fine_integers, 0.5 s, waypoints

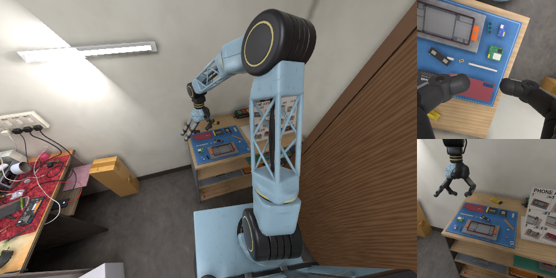R 651 146 206, -13 -6 -99, -36 93 -1, 38, tips 0 -34 161, 30 124 157, 0 28 159, -30 124 157. Camera 18 193 851, 65 -9 -75, -13 -99 0
65089,14635,20550,5479,-29524,492,3820,0,-3397,16076,3034,12426,15744,0,2753,15860,-3034,12425,15744

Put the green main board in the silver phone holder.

64346,15578,15964,13874,-27476,782,3140,0,-2971,15677,3034,12265,15897,0,1902,15515,-3034,12264,15898
